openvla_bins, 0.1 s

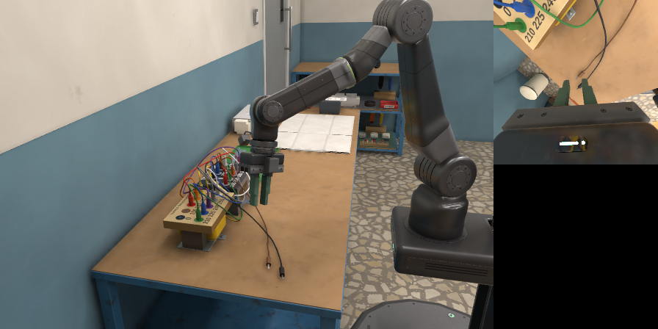R 31 90 1041, -7 99 12, 77 -2 64, 23. Base. Camera 628, -3 -93 -38

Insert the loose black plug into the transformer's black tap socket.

133 134 128 112 143 121 53 128 128 128
